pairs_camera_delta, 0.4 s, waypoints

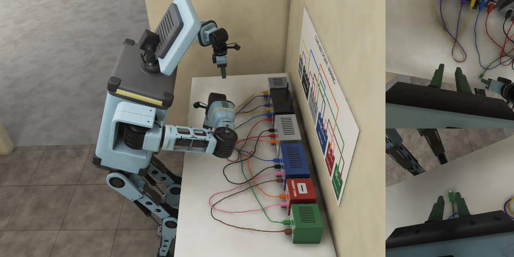R 59 19 1815, -25 70 67, 18 -64 75, 28. L 160 -279 1871, 17 75 64, -5 65 -76, 28. Base. Camera 2042, -9 -76 -65

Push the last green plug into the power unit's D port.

R: position x=+11 y=+34 z=+29 rotation rx=+0.4 ry=+2.2 rz=+1.7 | base forward=+0 left=+0 turn_left=+0.0
